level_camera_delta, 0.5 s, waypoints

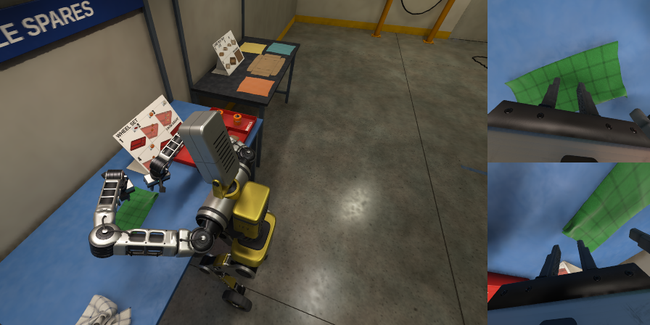R -445 922 678, -36 92 13, -73 -20 -66, 33. L -575 915 590, -25 97 8, 73 13 67, 33. Base. Camera 1005, 0 74 68, 100 0 0

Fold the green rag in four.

R481518499515448484500 L492523612509447486500 B500500500
